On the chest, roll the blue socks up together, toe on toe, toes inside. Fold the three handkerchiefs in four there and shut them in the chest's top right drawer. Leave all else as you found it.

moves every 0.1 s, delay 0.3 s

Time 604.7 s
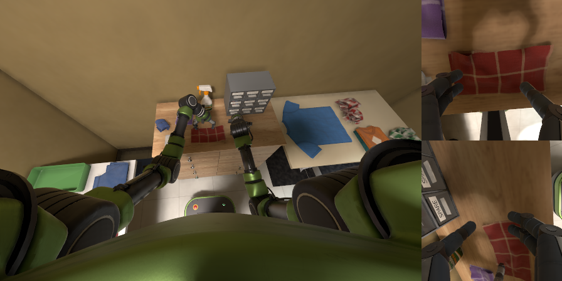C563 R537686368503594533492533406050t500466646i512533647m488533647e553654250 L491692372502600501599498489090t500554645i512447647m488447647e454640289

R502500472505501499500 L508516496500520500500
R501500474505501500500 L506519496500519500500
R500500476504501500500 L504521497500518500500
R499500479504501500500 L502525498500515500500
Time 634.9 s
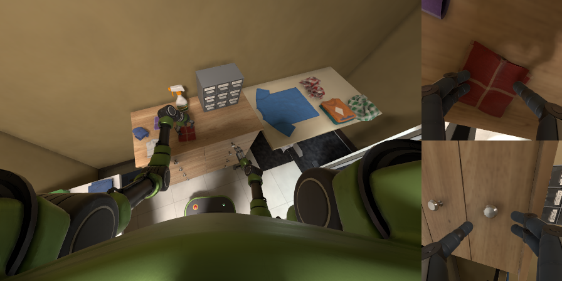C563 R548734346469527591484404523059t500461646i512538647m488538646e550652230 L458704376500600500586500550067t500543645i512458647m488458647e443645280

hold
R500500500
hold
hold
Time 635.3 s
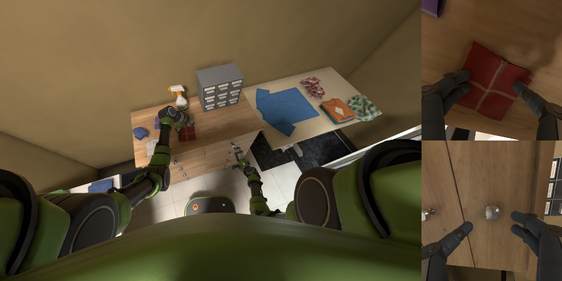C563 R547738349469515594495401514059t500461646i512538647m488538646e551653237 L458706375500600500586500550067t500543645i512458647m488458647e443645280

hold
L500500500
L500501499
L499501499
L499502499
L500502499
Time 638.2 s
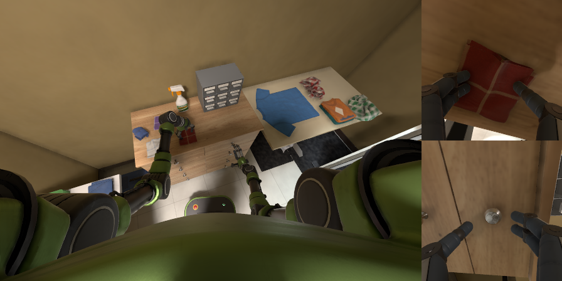C563 R546739354469512594497401511059t500461646i512538647m488538646e552654242 L458707369500600500583500556067t500543645i512458647m488459646e443648273

R496501512502500501500 L504501477500495499500
R496501511 L504501477500495500500
R496501510502500501500 L504501478500495500500
R497501509 L504501479500495500500m500499501
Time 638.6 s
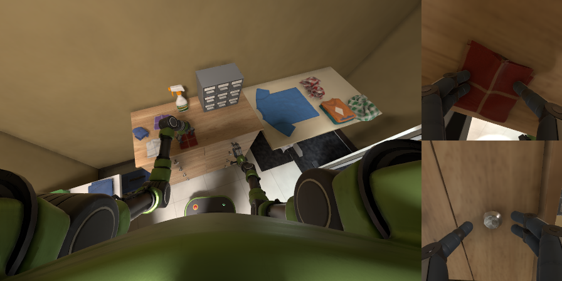C563 R544739358469510595499401510059t500461646i512538647m488538646e553654247 L459707362500600500580500560067t500543645i512458646m488458646e444651266

R497500509501500501500 L503501480500495499500
R497500508501500501500 L503501482500496499500
L502501487
Lm500499500
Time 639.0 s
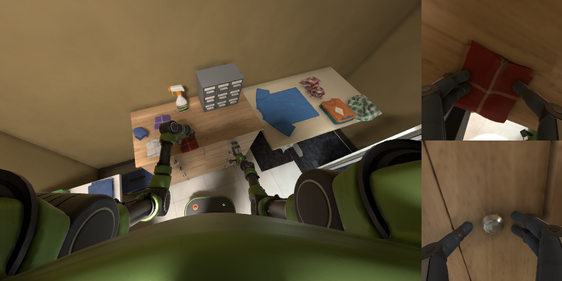C563 R543740361469508595500400508059t500461646i512538647m488538646e554654252 L461707356500600500576500565067t500543645i512458647m488458647e444652259

R500499501 Li500499500
L500501497
hold
hold
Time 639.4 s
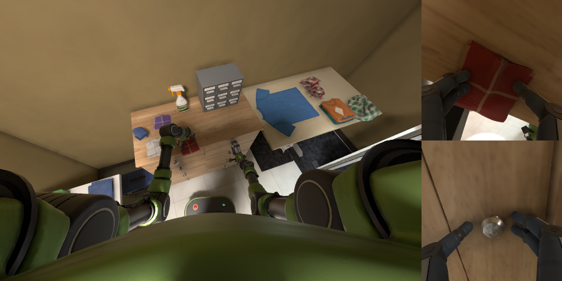C563 R543740363469507595501400508059t500461646i512538647m488538646e554654255 L461707352500600500575500567067t500543645i512458647m488458647e444653254

R500499499501500501500t500505500i500495500m500495500
R500500498
Rt500505500i500495500m500495500
R500500498501500500500t500505500i500495500m500495500
Rt500505500i500495500m500495500
Rt500506500i500495500m500495500 Lm500499499
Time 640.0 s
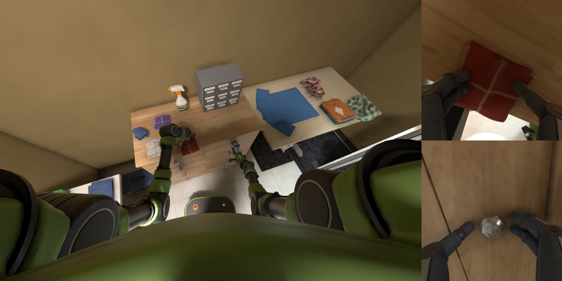C563 R543740363469506595502400507053t500464646i512535647m488535646e554654255 L461707352500600500575500567068t500543645i512458647m488458647e444653254

Rt500506500i500495500m500495500
Rt500506500i500495500m500495500
Rt500506500i500495500m500495500 Lm500499500
Rt500506500i500495500m500495500
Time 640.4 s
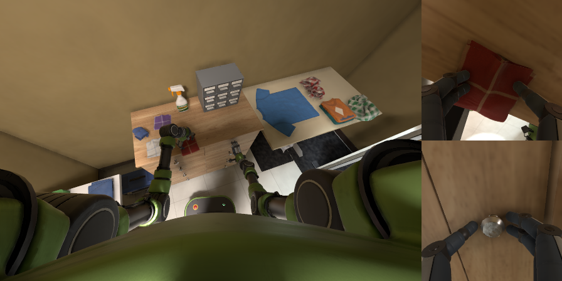C563 R543740363469505595502400506042t500470646i512529647m488529647e554654255 L461707352500600500575500567068t500543645i512458646m488458647e444653254

Rt500506500i500495500m500495500
Rt500501500i500495500m500495500 Lm500500501
Ri500495500m500495500
Ri500499500m500495500
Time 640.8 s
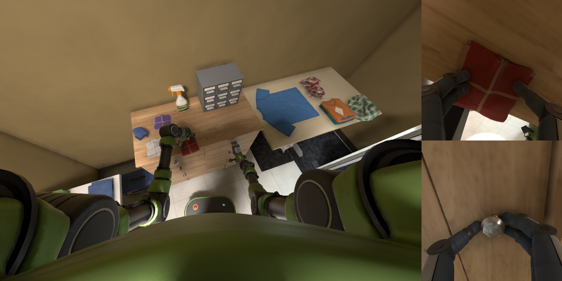C563 R543740363469505595502400506029t500477646i512524647m488524647e554654255 L461707352500600500575500567068t500543645i512458646m488458646e444653254

Rm500495500
Rt500503499i500498499m500499500
Rt500515495i500488496m500492497
Rt500526488i500479492m500482492
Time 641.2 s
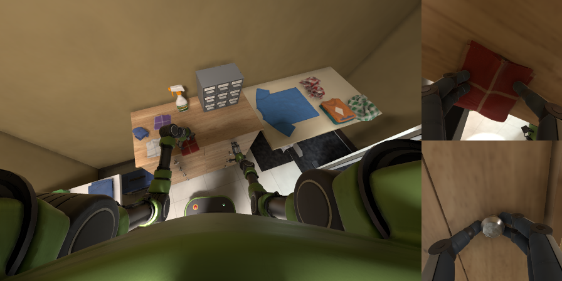C563 R543740363469505595502400506024t500478646i512520647m488518647e554654255 L461707352500600500575500567068t500543645i512458646m488458647e444653254

Rt500533482i500474488m500476488
Ri500477489m500479490 Li500500501
Ri500480492m500483493
Rt500528485m500485494
Lm500501500
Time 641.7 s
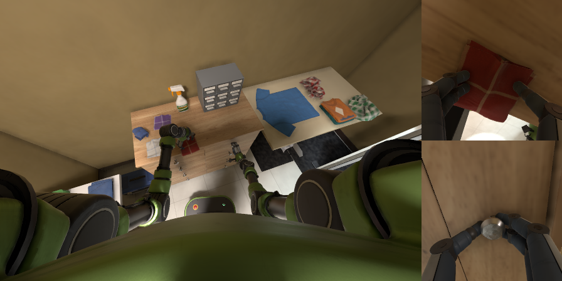C563 R543740363469505595502400506011t500483644i512513644m488510644e554654255 L461707352500600500575500567068t500543645i512458646m488458647e444653253

R501499494i500481492m500484492
R502499491
R504499487
R505499483
R506499480
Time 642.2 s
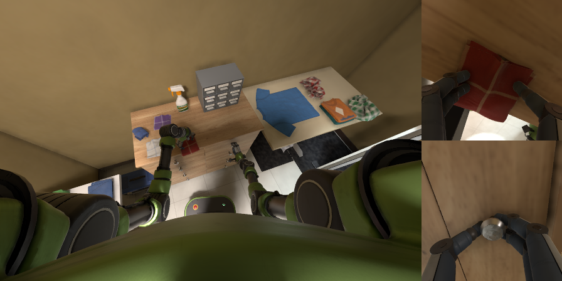C563 R543740363469505595502400506009t500484643i512512644m488508644e554654255 L461707351500600500575500567068t500543645i512458647m488458647e444653253

R506499479
R506499479 Li500500499
R506499479
R507499479
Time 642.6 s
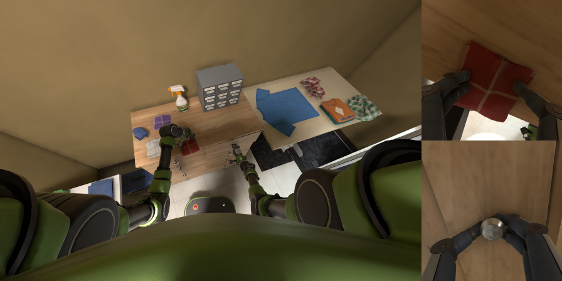C563 R544740360469505595502400506009t500484643i512512644m488508644e554654253 L461707352500600500575500567067t500543645i512458647m488458647e444653253

R507499477
R507499476
R508499475 Li500500501
R508499474
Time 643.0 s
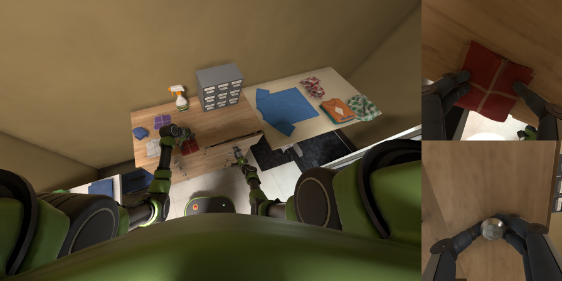C563 R546740354469505595502400506009t500484643i512512644m488508644e553654248 L461708352500600500575500567067t500543645i512458646m488458647e444653254

R508499473
R508498473 Lm500500499
R509498472
R509499472 Lm500499500
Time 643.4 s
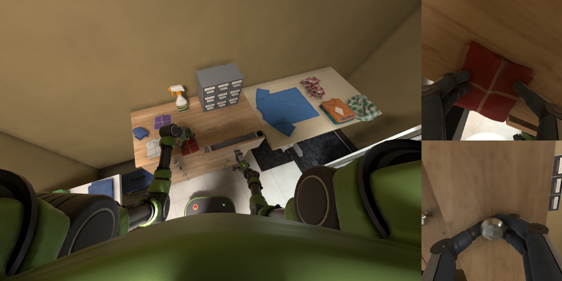C563 R548740347469505595502400506009t500484643i512512644m488508644e552654242 L461707352500600500575500567067t500543645i512458647m488458647e444653254

R509499471
R509499471
R509499471
R509498472
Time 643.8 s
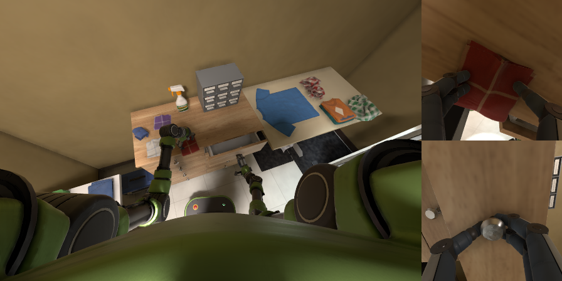C563 R551740339469506595502400506009t500484643i512512644m488508644e549653236 L461707352500600500575500567068t500543645i512458647m488458646e444653254

R509498472
R508498473
R508499473 Lm500500501
R508499473
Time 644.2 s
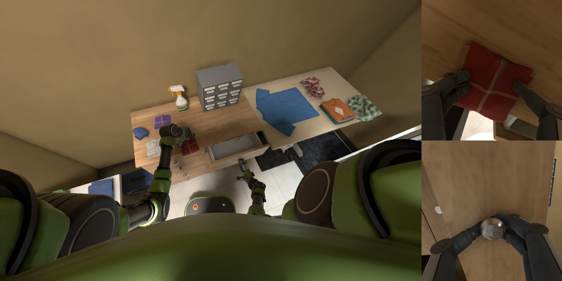C563 R553740331469506595502400507009t500484643i512512644m488508644e544652233 L461707352500600500575500567068t500543645i512458647m488458646e444653254

R508499474
R508498475
R507498476
R507498477
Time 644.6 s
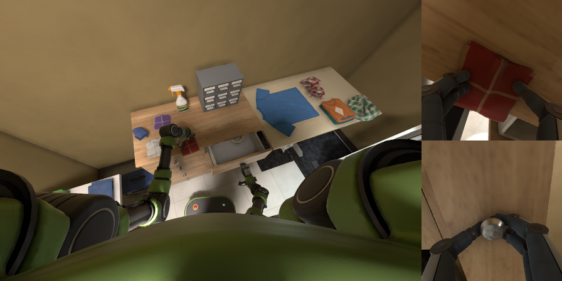C563 R556740322469506595502400507009t500484643i512512644m488508644e538651232 L461707352500600500575500567068t500543645i512458647m488458647e444653254

R507499478
R506499479
R506499480 Lm500500499
R506498481
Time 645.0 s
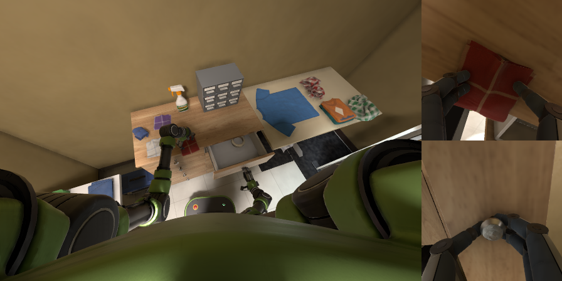C563 R558740316469506595502400507009t500484643i512511644m488508644e533651236 L461707352500600500575500567068t500543645i512458647m488458647e444653254

R505498483 Li500499500
R505498485
R504499486
R503499489
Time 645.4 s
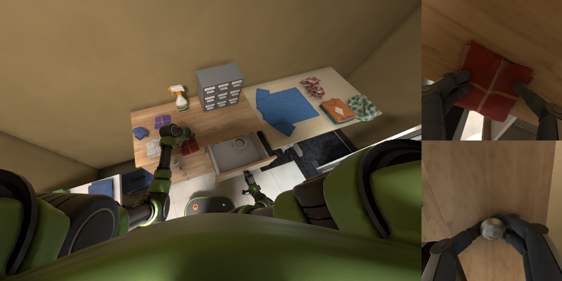C563 R561740309469506595502400507009t500484643i512511644m488508644e529650241 L461707352500600500575500567067t500543645i512458647m488458646e444653254

R502499492
hold
hold
Lm500500501
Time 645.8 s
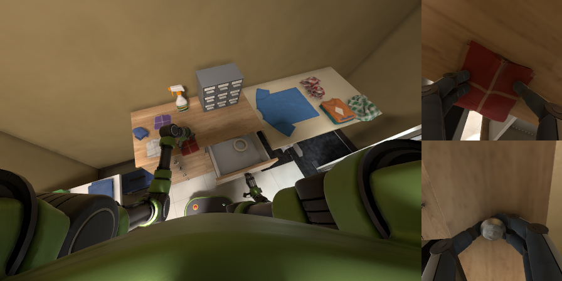C563 R562740305469506595502400507009t500484643i512512644m488508644e529650245 L461707352500600500575500567068t500543645i512458647m488458646e444653254

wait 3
R501498496
R501498494
R502498491 Li500500501
R503498490
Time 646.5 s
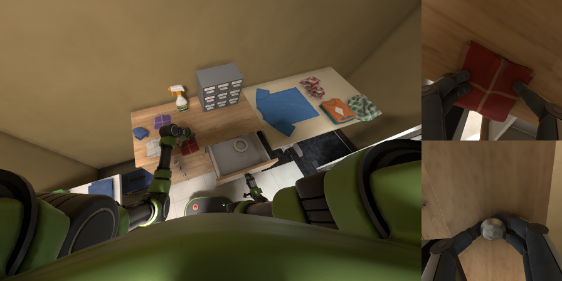C563 R562740305469506595502400507009t500484643i512512644m488508644e529650246 L461707352500600500575500567068t500543645i512458646m488458647e444653254

R503498489
R503498489
R502499491
R502499492 Li500500499
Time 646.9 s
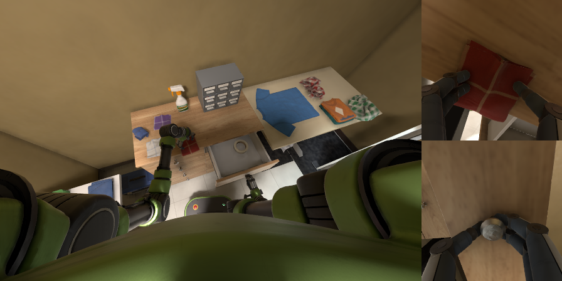C563 R563740302469506595502400507009t500484643i512511644m488508644e528650247 L461707352500600500575500567068t500543645i512458647m488458647e444653254

hold
hold
hold
hold
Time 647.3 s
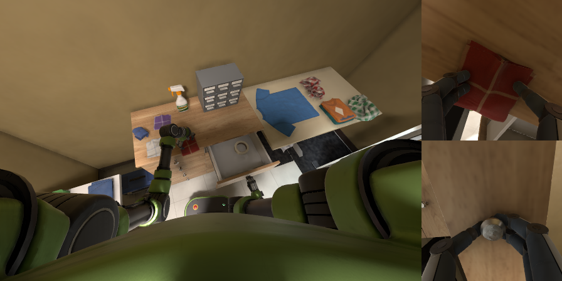C563 R563740300469506595502400507009t500484643i512512644m488508644e529651250 L461707352500600500575500567068t500543645i512458647m488458647e444653254

R500499499500500500500 Lm500500499
Li500500501
hold
hold
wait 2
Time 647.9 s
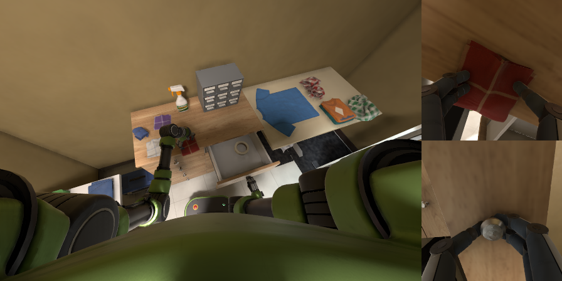C563 R564740300468506595502400507008t500484643i512512644m488508644e529651250 L461707352500600500575500567067t500543645i512458646m488458646e444653254

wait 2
Rt500527485i500482492m500485492
Rt500514494i500491497m500493497
Rt500499500i500499500m500500501
Rt500498500i500501500m500501500
Rt500497500i500503500m500503500
Rt500497500i500504500m500504500
R500500499t500491501i500512502m500516502
Rt500479502i500525503m500529503
Ri500528503m500532502 Li500499500
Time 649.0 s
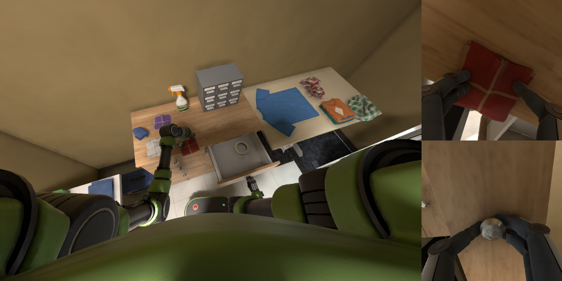C563 R564740300469506595502400507012t500481643i512513643m488509643e529651250 L461707352500600500575500567067t500543645i512458647m488458646e444653254

Rt500491501i500526502m500529501
Ri500518500m500520499
Ri500512500
Ri500507500m500497501
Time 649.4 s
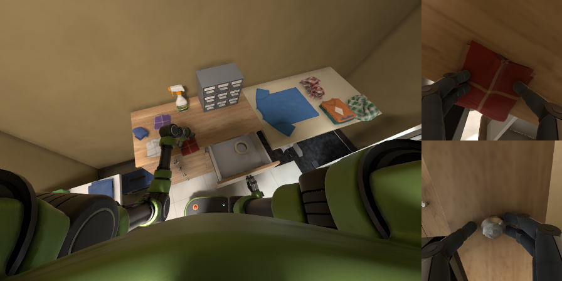C563 R564740300469506595502400507041t500468645i512526645m488525645e529651251 L461707352500600500575500567067t500543645i512458647m488458646e444653254

Ri500503501m500489502
Ri500500501m500488501
Ri500497501m500489501
Ri500495501m500491500
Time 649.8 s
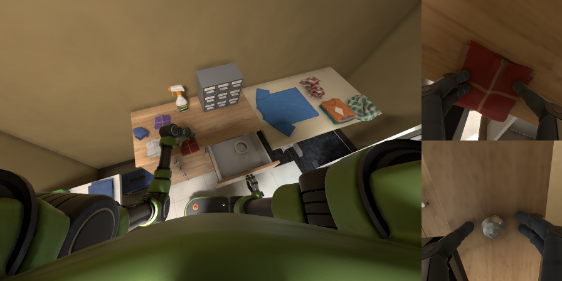C563 R564740300469506595502400506067t500463646i512545646m488549645e530651251 L461707352500600500575500567067t500543645i512458646m488458646e444653254

Ri500493501m500496500 Lm500500501
Ri500491501m500499500
Ri500490500m500501500
Ri500491500 Li500499501
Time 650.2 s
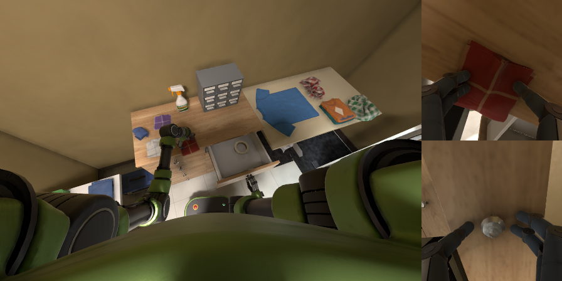C563 R564740300469505595502400506060t500463646i512546647m488536647e530651251 L461708352500600500575500567067t500543645i512458646m488458646e444653254

Ri500492500
Ri500494500m500501500
hold
Li500499500
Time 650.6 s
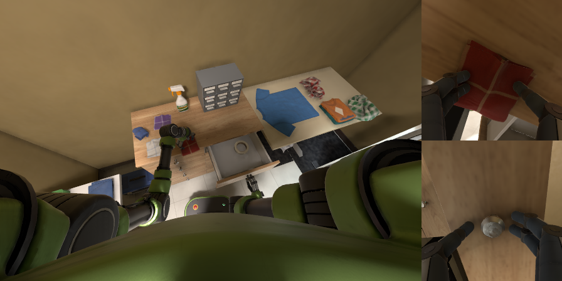C563 R564740300469505595502400506056t500463646i512538647m488535647e530651251 L461707352500600500575500567067t500543645i512458647m488458647e444653254

hold
Ri500498499 Lm500499500
hold
Ri500500499
Ri500502500
Ri500503501
hold
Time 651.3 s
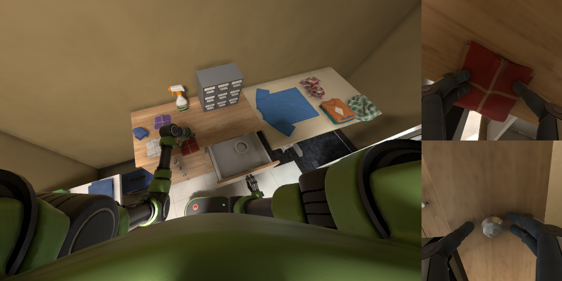C563 R564740300469506595502400506054t500463646i512533646m488535646e530651251 L461707352500600500575500567068t500543645i512458647m488458647e444653254

Ri500502500
hold
Ri500502500
Li500499500
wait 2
R502499495500497500500 L500497499
R505498486499493499500 L500491499
R509498481498488499500 L500486499
R511498481498485498500 L500482499
R513496486496484498500 L500481498i500501500
R514493493494484496500 L499481498
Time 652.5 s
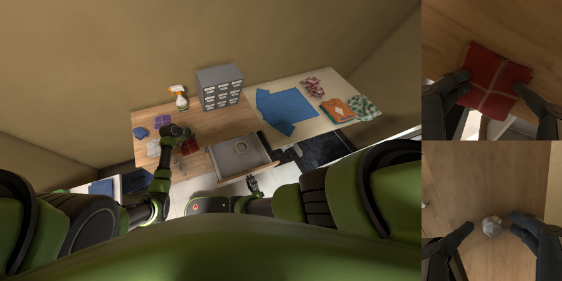C563 R564740299468506594502400506055t500463646i512536647m488535647e531651251 L461707352500600500575500567068t500543645i512458647m488458647e444653254

R515487499492484495500 L498481499
R517482503492484493500 L496482499
R518476506491484493500 L493483500
R520471507491484493500 L491484499
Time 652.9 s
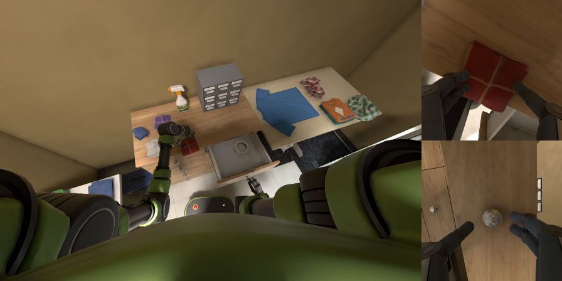C563 R567739294452510587498401511055t500463646i512536647m488536647e536652250 L461701352501600500575499567068t500543645i512458647m488458647e444653254

R521467509491484492500 L489484499
R523464510491484491500 L486486499
R524459512491485489500 L479486499500501500500
R525453514490486487500 L470488499
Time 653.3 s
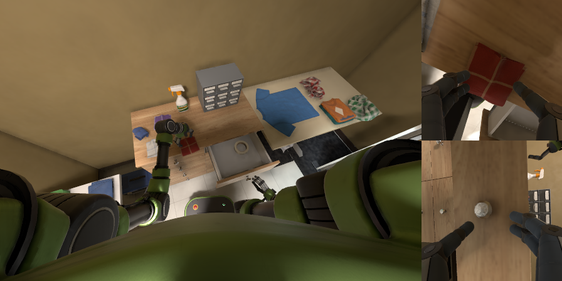C563 R573733295439523576488403519055t500463646i512536647m488536647e536652247 L460696352501600500575499567068t500543645i512458647m488458647e444653255

R524449517490487485500 L461489498500502500500
R520448519491488484500 L455491497500502500500
R512453524491491485500 L452493496500503500500
R501460529492497487500 L452496495
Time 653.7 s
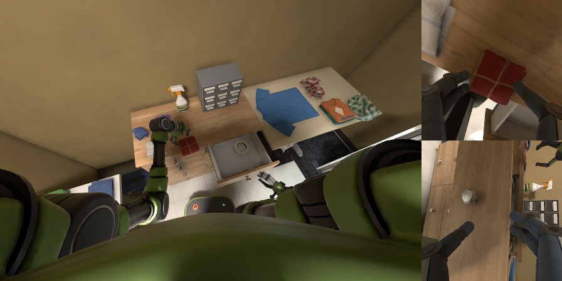C563 R580721298430538561473407526055t500463646i512536647m488536647e537652244 L454692352501600500575499566068t500543645i512458647m488458647e443653256

R487468539492503489500 L453499495500502501500
R475473549493508490500 L454501494500502501500
R465479553493510491500 L456502494500503501500
R460483552494512492500 L460503494
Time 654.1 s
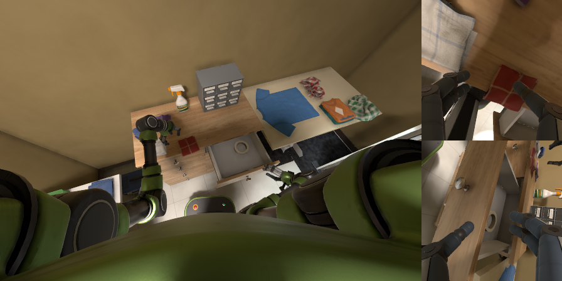C563 R585707305432555549455417532055t500463646i512536647m488536647e540653242 L439689351501600500577499564068t500543645i512458647m488458647e440653257

R457488545495513494500 L466503495500502500500
R456492537498514497500 L471504496500502500500
R454495529500514500500 L476504496
R452498523501514501500 L479504496
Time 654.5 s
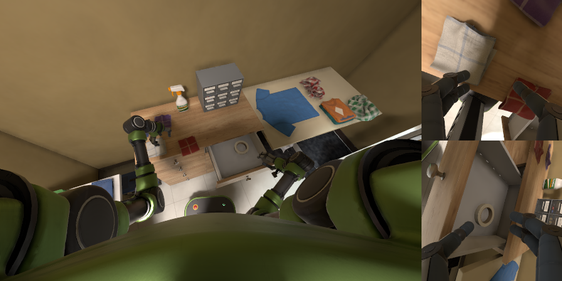C563 R576700321444567549450425544055t500463646i512536647m488536647e542652236 L425690350501600500578499562068t500543645i512458647m488458647e438652258

R449498518502514502500 L481503496500501501500
R446498515502514501500 L483504496
R444499511502514502500 L485504496500502500500
R444499508502513501500 L488504497
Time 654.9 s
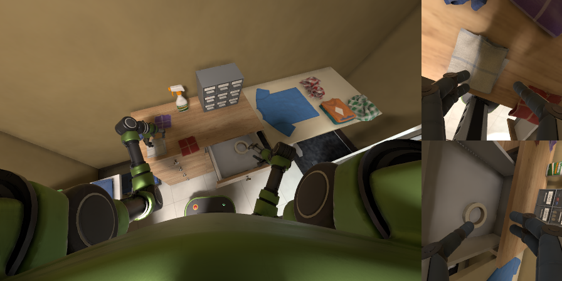C563 R564698331452569554454428552055t500463646i512536647m488536647e546652232 L418691349501600500579499561068t500543645i512458647m488458647e436652260

R444499504501512502500 L491504498
R444499501501511501500 L494504498500501500500
R455499498501509501500 L497503499
R472500498
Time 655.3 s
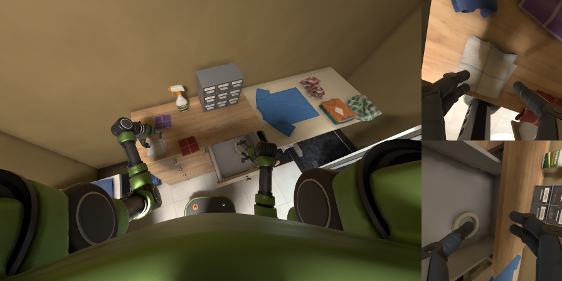C563 R548697337461568562463427557055t500463646i512536647m488536647e551651226 L412693348501600500580500560068t500543645i512458647m488458647e434651261

hold
R496500499 L500500499
R499499499500500501500
hold
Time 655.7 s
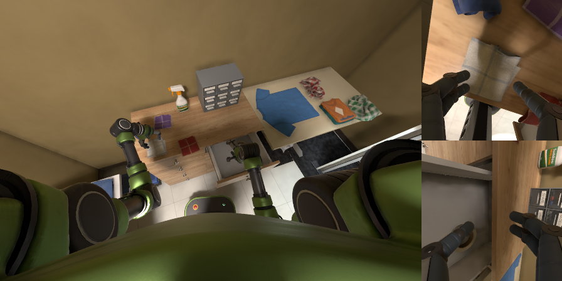C563 R531697338469567567470426560055t500463646i512536647m488536647e558651226 L410694348501600500581499559068t500543645i512458647m488458647e434651261

Rt500501500i500499500m500499500
R493500496501501501500t500505500i500495500m500495500
R481501492503502501500
R468503487505503502500t500505500i500495500m500495500
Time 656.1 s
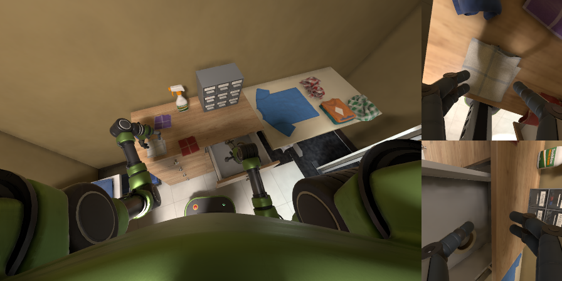C563 R529697338469567568471426560055t500463646i512536647m488536647e558651226 L410694348501600500581499559068t500543645i512458647m488458647e434651261

R459503485506504502500t500501500i500499500m500499500
R454505483507504503500t500510498i500493499m500493499
R450506484507504503500t500503500i500497500m500497500
R448507484507504504500t500513497i500490498m500490498
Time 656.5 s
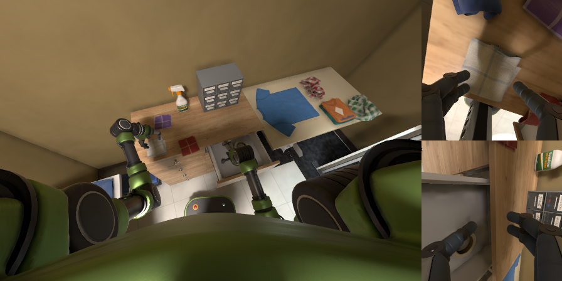C563 R523697336470564570474423559046t500468646i512531647m488531647e561650225 L410694348501600500581499559068t500543645i512458647m488458647e434651261

R446508485508505504500t500498501i500500501m500501501
R444509486508504504500t500496501i500502501m500502501
R443510487509504504500i500504501m500504501
R442512488509502504500
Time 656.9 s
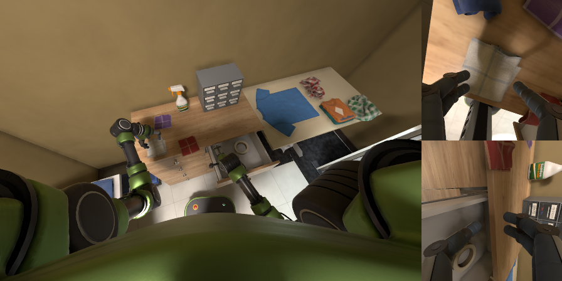C563 R508699331472558576479418554030t500477644i512524646m488524646e568650227 L410694348501600500581499559068t500543645i512458647m488458647e434651261

R441513490509501504500
R443515492510500504500
R448515495510500504500
R458515502509500504500
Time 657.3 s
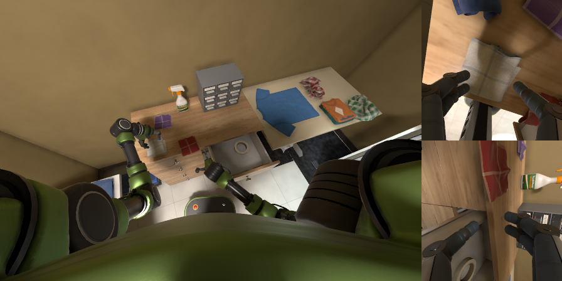C563 R490703328473549583484413546040t500471646i512528647m488528647e570651236 L410694348501600500581500559068t500543645i512458647m488458647e434651261

R468514511508499503500
R479511514506499503500
hold
R496503505502500501500
